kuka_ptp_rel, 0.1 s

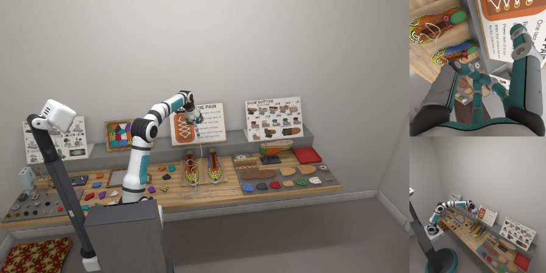R joints 29 24 73 -1 58 45, 665 -342 381, 37 -22 -90, 22 -92 32, 0, tips 0 -7 133, 89 -29 146, 5 6 133, -6 7 134, -91 -30 145. Torso joints 693. Base. Camera -833 -279 1203, 85 -6 -53, -10 -99 -5

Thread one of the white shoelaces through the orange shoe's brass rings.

PTP_REL {A1 -0.48, A2 2.65, A3 -1.52, A4 -0.62, A5 1.29, A6 -9.10}
GRIP(0.6)
